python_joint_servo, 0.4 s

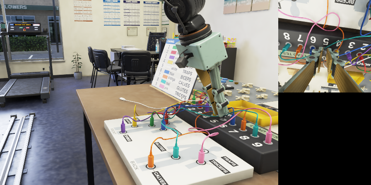R joints 36 58 78 32 27 -63, 933 -547 883, 42 0 -91, 0 100 0, 12. Torso joints 164. Base. Camera 454 -1122 1117, 33 91 -25, 94 -34 0
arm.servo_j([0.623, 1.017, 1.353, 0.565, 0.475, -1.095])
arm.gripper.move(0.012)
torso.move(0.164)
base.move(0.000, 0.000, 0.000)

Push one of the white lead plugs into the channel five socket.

arm.servo_j([0.623, 1.026, 1.350, 0.567, 0.472, -1.098])
arm.gripper.move(0.000)
